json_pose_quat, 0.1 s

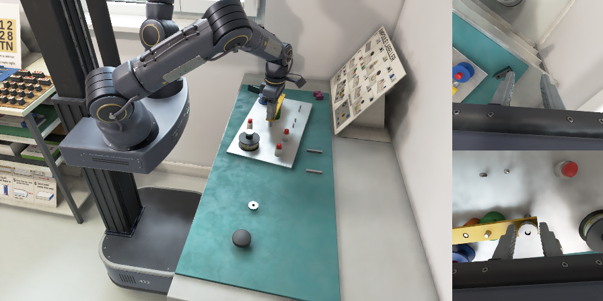R 470 115 79, 0 0 -100, -26 -97 0, 34. L 291 401 190, 0 0 -100, -48 87 0, 38. Base. Camera 461 -833 714, -12 74 -66, 99 16 0
{"right": {"position": [0.470, 0.115, 0.079], "rotation": [0.000, -0.991, 0.131, 0.002], "gripper": 0.034}, "left": {"position": [0.291, 0.401, 0.190], "rotation": [0.000, 0.250, -0.968, -0.001], "gripper": 0.038}, "base": [0.000, 0.000, 0.000]}

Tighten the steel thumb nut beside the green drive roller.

{"right": {"rotation": [0.000, -1.000, -0.017, 0.002], "gripper": 0.000}, "left": {"position": [0.290, 0.401, 0.190]}}
